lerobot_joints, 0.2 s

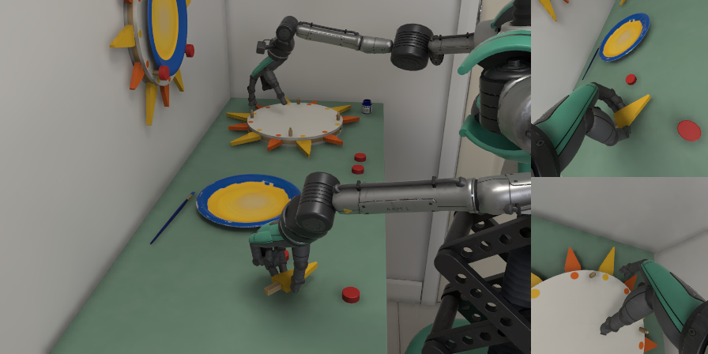R joints 84 15 -46 38 38 -76 24, 733 -216 61, -20 3 -98, 96 -17 -20, 96, tips 16 -12 123, 24 106 124, 6 106 126, -10 40 66, -22 39 60. L joints 92 120 -97 116 115 -48 -49, 340 474 39, 0 0 -100, -85 52 1, 32, tips 16 -23 124, 24 -70 125, 6 -71 125, -10 -41 61, -21 -40 55. Torso joints 191. Base. Camera 18 1131 603, 42 -78 -46, -89 -46 -3
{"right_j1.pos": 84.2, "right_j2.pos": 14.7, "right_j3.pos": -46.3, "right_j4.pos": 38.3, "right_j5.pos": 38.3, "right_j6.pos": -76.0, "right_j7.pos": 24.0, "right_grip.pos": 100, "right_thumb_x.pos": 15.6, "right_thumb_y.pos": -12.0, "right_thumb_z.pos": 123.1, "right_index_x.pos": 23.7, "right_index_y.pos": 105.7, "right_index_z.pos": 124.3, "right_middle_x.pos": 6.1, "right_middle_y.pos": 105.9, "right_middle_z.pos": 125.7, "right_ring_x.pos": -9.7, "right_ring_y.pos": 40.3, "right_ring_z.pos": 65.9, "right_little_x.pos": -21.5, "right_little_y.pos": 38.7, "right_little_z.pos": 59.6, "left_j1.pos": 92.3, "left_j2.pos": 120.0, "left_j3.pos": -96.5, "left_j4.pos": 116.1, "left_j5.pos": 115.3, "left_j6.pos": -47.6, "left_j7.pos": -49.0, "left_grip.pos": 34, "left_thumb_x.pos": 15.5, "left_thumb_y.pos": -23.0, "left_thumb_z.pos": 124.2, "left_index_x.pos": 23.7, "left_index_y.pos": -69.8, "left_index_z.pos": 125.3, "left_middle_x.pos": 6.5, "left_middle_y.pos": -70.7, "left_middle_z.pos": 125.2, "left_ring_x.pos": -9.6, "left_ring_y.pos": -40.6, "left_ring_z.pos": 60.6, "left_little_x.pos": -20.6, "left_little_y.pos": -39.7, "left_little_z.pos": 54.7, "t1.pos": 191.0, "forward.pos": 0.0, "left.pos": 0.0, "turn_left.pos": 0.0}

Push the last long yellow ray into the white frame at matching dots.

{"right_j1.pos": 81.6, "right_j2.pos": 14.9, "right_j3.pos": -46.5, "right_j4.pos": 38.8, "right_j5.pos": 37.8, "right_j6.pos": -73.9, "right_j7.pos": 24.7, "right_grip.pos": 100, "right_thumb_x.pos": 15.5, "right_thumb_y.pos": -12.2, "right_thumb_z.pos": 123.5, "right_index_x.pos": 23.7, "right_index_y.pos": 105.8, "right_index_z.pos": 124.6, "right_middle_x.pos": 6.0, "right_middle_y.pos": 106.1, "right_middle_z.pos": 125.7, "right_ring_x.pos": -9.8, "right_ring_y.pos": 40.3, "right_ring_z.pos": 66.0, "right_little_x.pos": -21.1, "right_little_y.pos": 38.8, "right_little_z.pos": 59.0, "left_j1.pos": 92.8, "left_j2.pos": 117.6, "left_j3.pos": -96.0, "left_j4.pos": 122.7, "left_j5.pos": 110.8, "left_j6.pos": -47.7, "left_j7.pos": -43.5, "left_grip.pos": 18, "left_thumb_x.pos": 15.5, "left_thumb_y.pos": -31.0, "left_thumb_z.pos": 123.2, "left_index_x.pos": 23.7, "left_index_y.pos": -65.9, "left_index_z.pos": 124.3, "left_middle_x.pos": 6.4, "left_middle_y.pos": -65.9, "left_middle_z.pos": 123.4, "left_ring_x.pos": -9.6, "left_ring_y.pos": -40.6, "left_ring_z.pos": 58.2, "left_little_x.pos": -20.5, "left_little_y.pos": -39.6, "left_little_z.pos": 53.1, "t1.pos": 192.3, "forward.pos": 0.1, "left.pos": -0.1, "turn_left.pos": 0.0}
